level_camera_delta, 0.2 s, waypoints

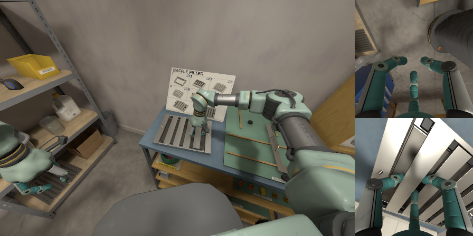R 112 542 448, 1 100 -2, -98 1 21, 40, tips 0 -33 147, 21 14 145, -21 14 145. L -411 427 152, 0 100 1, 100 0 1, 34, tips 0 25 147, 22 -12 146, -21 -13 147. Base. Camera 1431, 0 68 73, 100 0 0

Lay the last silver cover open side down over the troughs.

R500506499503500499485t500511497i498492498m503493498 L500500500500500500499t500500500i500500501m500500500 B500500500
